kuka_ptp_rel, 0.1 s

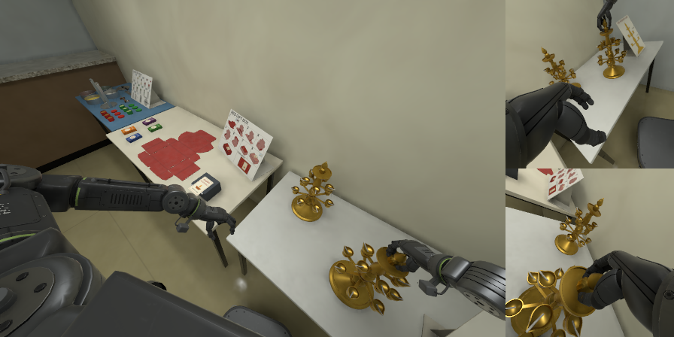R joints 84 88 -116 125 42 -32 44, 407 -323 1040, 0 0 -100, 95 30 0, 21, tips 12 21 104, 20 55 106, 5 55 104, -8 35 47, -18 35 43. L joints 77 79 -117 126 95 -24 -14, 323 198 1024, -26 -22 -94, -64 77 0, 50, tips 13 -8 105, 20 -70 105, 5 -71 105, -8 -34 55, -18 -33 50. Torso joints 911. Base. Camera 129 26 1583, 66 22 -72, 32 -95 0

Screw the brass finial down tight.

R: GRIP(5.9)
R: SET_thumb({thumb_x 1.3, thumb_y 0.6, thumb_z -0.1})
R: SET_ring({ring_x 0.1, ring_y 0.8, ring_z -0.9})
L: GRIP(50.1)
